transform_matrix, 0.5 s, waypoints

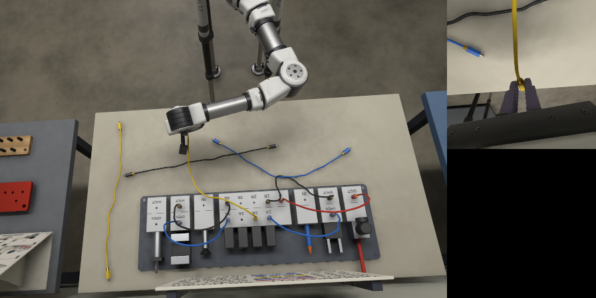R 643 -221 99, -31 -7 -95, 20 -98 0, 14. Base. Camera 1089 -66 1110, -33 -3 -94, 5 100 -4
matrix: 0.930 0.200 -0.309 0.643 0.188 -0.980 -0.067 -0.221 -0.317 0.004 -0.949 0.099; gripper: 0.014
base: 0.000 0.000 0.000

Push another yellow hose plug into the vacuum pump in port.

matrix: 0.937 0.097 0.336 0.753 0.092 -0.995 0.030 -0.191 0.338 0.003 -0.941 0.140; gripper: 0.000
